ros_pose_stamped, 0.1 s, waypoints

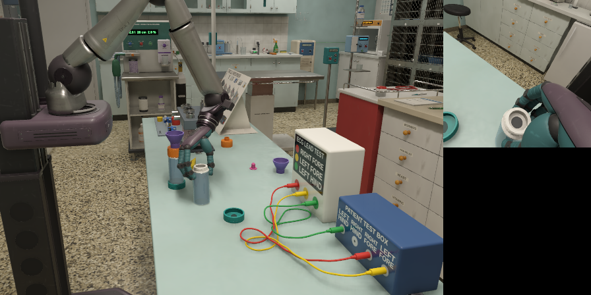R 405 -157 90, 14 -37 -92, -94 -35 0, 41, tips 15 17 124, 21 73 125, 4 74 125, -12 67 122, -27 69 109. Base. Camera 261 -1123 486, 20 93 -31, 98 -21 0
pose: {position: {x: 0.4049, y: -0.1574, z: 0.0897}, orientation: {x: 0.804, y: -0.560, z: 0.165, w: 0.115}}
gripper: {position: 0.0411}
thumb: {thumb_x: 0.0155, thumb_y: 0.0174, thumb_z: 0.1243}
index: {index_x: 0.0210, index_y: 0.0734, index_z: 0.1255}
middle: {middle_x: 0.0038, middle_y: 0.0736, middle_z: 0.1254}
ring: {ring_x: -0.0123, ring_y: 0.0670, ring_z: 0.1219}
little: {little_x: -0.0273, little_y: 0.0687, little_z: 0.1091}
base: {forward: 0.0000, left: 0.0000, turn_left: 0.000}

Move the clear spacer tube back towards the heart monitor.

pose: {position: {x: 0.4077, y: -0.1577, z: 0.1315}, orientation: {x: 0.803, y: -0.560, z: 0.166, w: 0.115}}
gripper: {position: 0.0264}
thumb: {thumb_x: 0.0161, thumb_y: 0.0279, thumb_z: 0.1226}
index: {index_x: 0.0207, index_y: 0.0667, index_z: 0.1244}
middle: {middle_x: 0.0040, middle_y: 0.0691, middle_z: 0.1244}
ring: {ring_x: -0.0124, ring_y: 0.0669, ring_z: 0.1219}
little: {little_x: -0.0271, little_y: 0.0686, little_z: 0.1090}
base: {forward: 0.0000, left: 0.0000, turn_left: 0.001}
